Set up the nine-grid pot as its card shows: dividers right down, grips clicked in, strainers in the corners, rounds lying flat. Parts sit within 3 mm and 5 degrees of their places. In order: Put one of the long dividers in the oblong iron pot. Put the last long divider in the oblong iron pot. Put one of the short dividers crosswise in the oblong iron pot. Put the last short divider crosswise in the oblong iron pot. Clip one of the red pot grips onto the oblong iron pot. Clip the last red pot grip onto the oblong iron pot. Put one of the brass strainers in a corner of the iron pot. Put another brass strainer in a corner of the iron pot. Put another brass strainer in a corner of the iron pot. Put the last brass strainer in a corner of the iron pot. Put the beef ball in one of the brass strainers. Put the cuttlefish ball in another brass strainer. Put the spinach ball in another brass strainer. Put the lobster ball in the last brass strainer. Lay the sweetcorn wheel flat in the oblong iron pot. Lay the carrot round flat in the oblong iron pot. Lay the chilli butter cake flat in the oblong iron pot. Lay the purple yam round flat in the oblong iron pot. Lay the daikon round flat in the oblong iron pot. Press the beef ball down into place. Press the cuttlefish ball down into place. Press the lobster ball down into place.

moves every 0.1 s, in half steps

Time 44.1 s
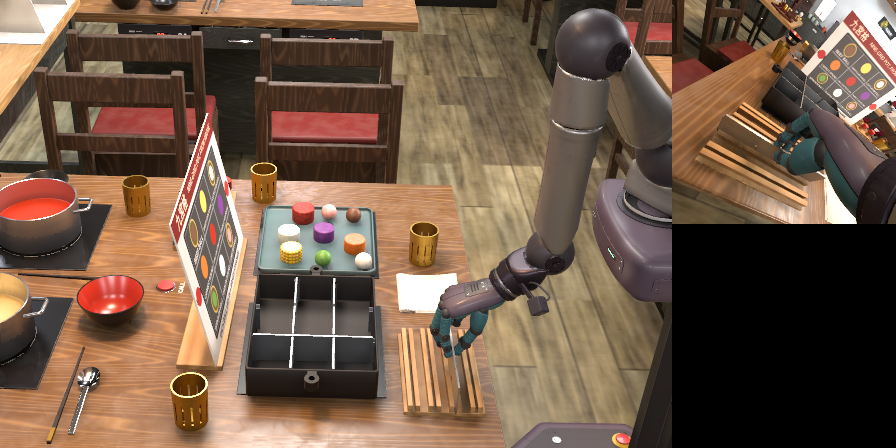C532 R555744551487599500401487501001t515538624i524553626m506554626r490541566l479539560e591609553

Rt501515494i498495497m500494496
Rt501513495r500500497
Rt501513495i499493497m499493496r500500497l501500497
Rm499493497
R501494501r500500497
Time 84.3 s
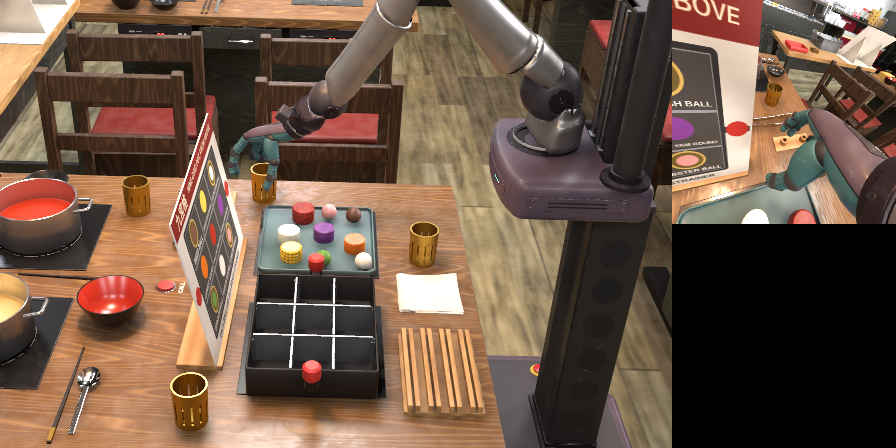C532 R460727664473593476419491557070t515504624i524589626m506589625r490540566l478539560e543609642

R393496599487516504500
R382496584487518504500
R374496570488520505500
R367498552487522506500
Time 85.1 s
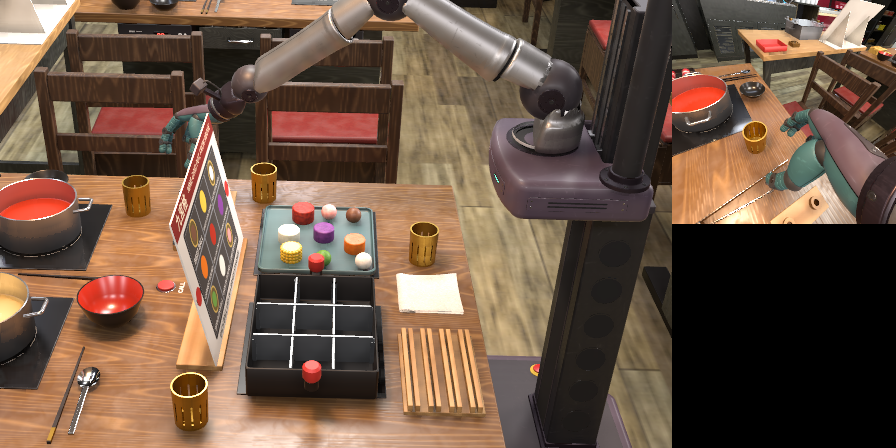C532 R419727683463588470435498576070t515504624i524589626m506589625r490540566l478539560e528631663

R382520485493520504500e449634482
R398530482497514503500
R427538482
R460534488
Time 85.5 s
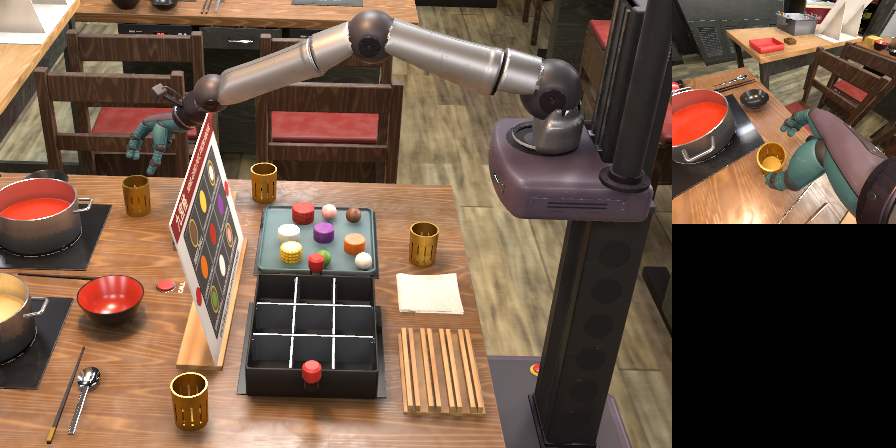C532 R401731681459586471442501582070t515504624i524589626m506589625r490540566l478539560e521651661

hold
R495508497
hold
hold
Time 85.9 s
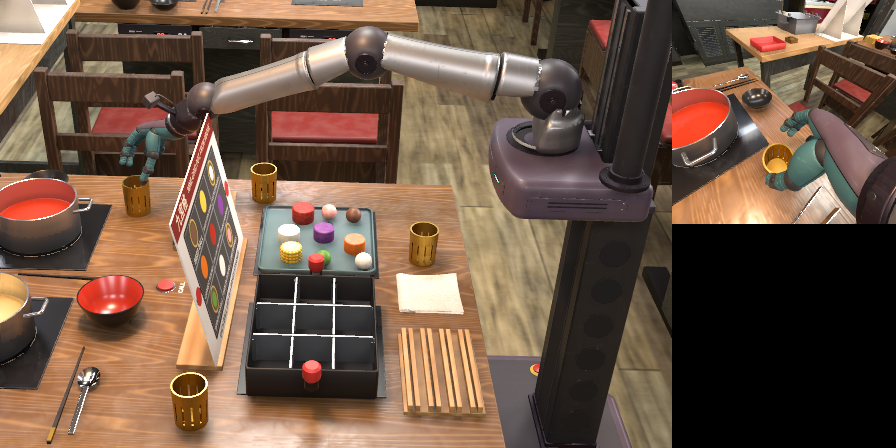C532 R399734680459586471443500582070t515504624i524589626m506589625r490540566l478539560e520657660

hold
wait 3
R503498497
hold
hold
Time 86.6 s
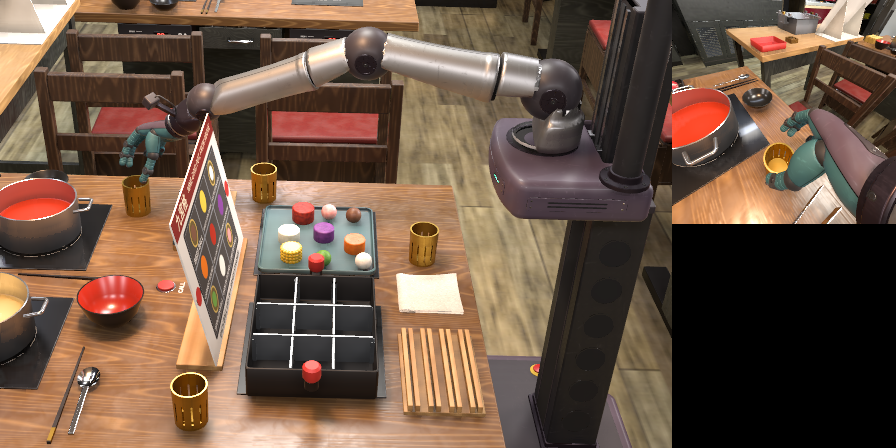C532 R399734680459586471443500582070t515504624i524589626m506589625r490540566l478539560e520657660

R503498500
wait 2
R503510500500502500500
R504522499
R504534499500502497500
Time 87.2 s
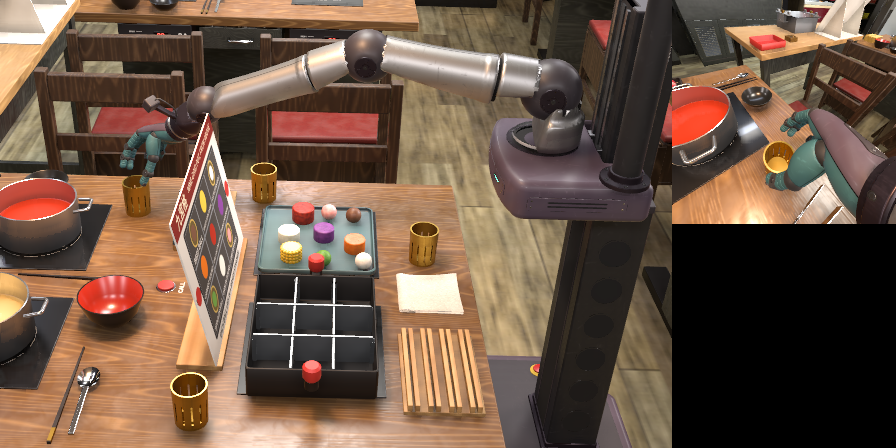C532 R399736680458586471443500582070t515504624i524589626m506589625r490540566l478539560e520658660

R503536500
R503534500
R503528500
hold
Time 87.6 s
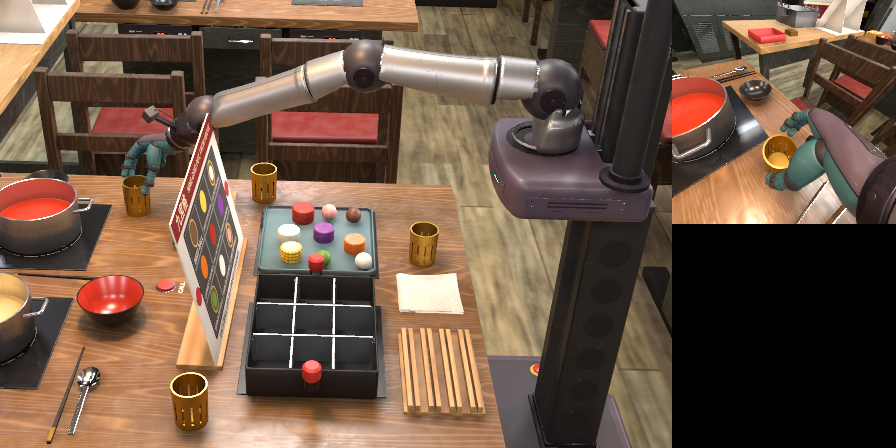C532 R399742680460587472444501583070t515504624i524589626m506589625r490540566l478539560e519663660

hold
R503500500
Rt500506500i500496500m500495500
hold
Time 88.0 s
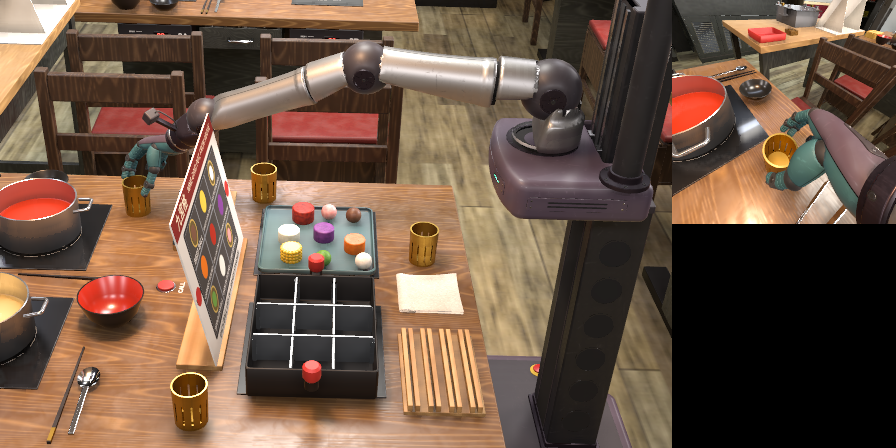C532 R399742680459587472444500583065t515507624i524587626m506587625r490540566l478539560e519664659

Rt500506500m500495500
Rt500505500i500496500m500495500
Rt500505500i500496500m500495500
Ri500496500m500495500
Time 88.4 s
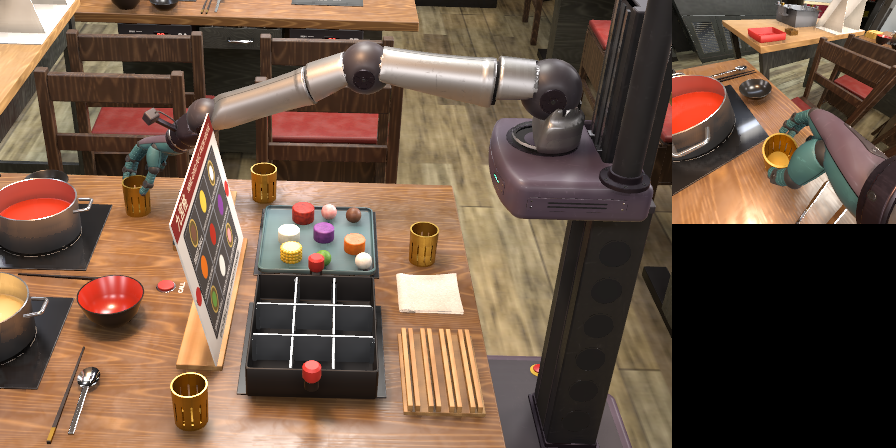C532 R399742680459587472444501583055t515512624i523583626m506581625r490540566l478539560e519664659

Rt500504500i500495500m500499500
Rt500499500i500495500m500501500
Rt500501500i500500499m500499500
Rt500505500i500499500m500497500l501500499
Rt501511499i500497499m500495499r500500497l501500497
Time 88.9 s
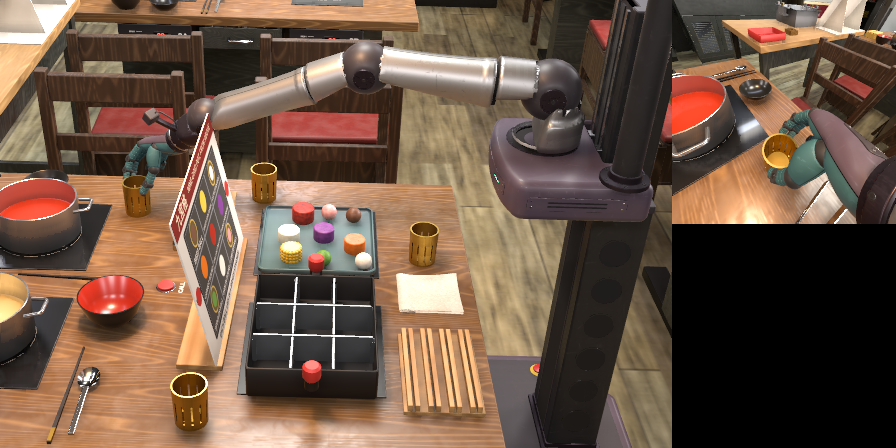C532 R399742680459587472444501583053t515513624i524581625m506580625r490540566l479539559e519664659

Rt501510499i500496500
R503494500i500495500m500495499r500500497
R503476500r500500497l501500498
R507452499l501500498
